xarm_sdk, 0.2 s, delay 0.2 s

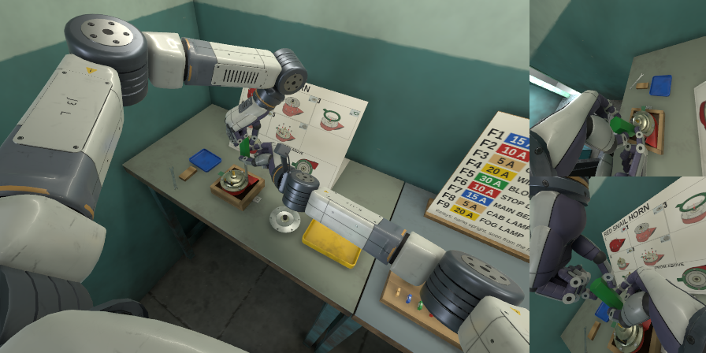R 575 290 165, 0 95 -31, 100 0 0, 13, tips 15 27 125, 15 68 125, 7 43 74, -10 40 66, -21 39 59. L 575 299 207, 0 0 -100, 49 -87 0, 16, tips 16 -24 124, 15 -66 125, 6 -45 63, -10 -43 56, -22 -42 51. Base. Head 24 48. Camera 122 32 646, 61 27 -74, 41 -91 0
right.set_servo_cartesian([575.4, 290.4, 164.9, -180.0, -71.9, 89.9])
right.set_gripper_position(118)
right.move_thumb(15.0, 27.1, 124.5)
right.move_index(15.3, 67.7, 125.2)
right.move_middle(6.5, 43.1, 74.4)
right.move_ring(-9.8, 40.4, 65.8)
right.move_little(-21.1, 38.6, 59.1)
left.set_servo_cartesian([575.3, 299.0, 207.0, 179.9, 0.0, 29.5])
left.set_gripper_position(145)
left.move_thumb(15.6, -24.1, 124.2)
left.move_index(15.5, -66.2, 125.3)
left.move_middle(6.5, -44.9, 63.2)
left.move_ring(-10.1, -43.1, 55.6)
left.move_little(-22.0, -42.0, 50.7)
base.move(0.0, 0.0, 0.0)
head.move(24.1, 48.0)

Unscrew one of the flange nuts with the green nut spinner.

right.set_servo_cartesian([575.6, 290.2, 164.8, -179.9, -71.9, 89.9])
right.set_gripper_position(0)
right.move_thumb(15.6, 34.6, 123.2)
right.move_index(15.7, 60.4, 124.0)
right.move_middle(6.5, 43.1, 72.4)
right.move_ring(-9.8, 40.4, 64.4)
right.move_little(-20.7, 38.7, 58.7)
left.set_servo_cartesian([575.4, 298.8, 206.8, 180.0, 0.0, 29.4])
left.set_gripper_position(215)
left.move_thumb(15.6, -19.0, 124.3)
left.move_index(15.5, -73.5, 125.3)
left.move_middle(6.5, -43.5, 72.8)
left.move_ring(-10.0, -40.6, 64.0)
left.move_little(-22.2, -40.4, 56.3)
head.move(23.9, 48.0)
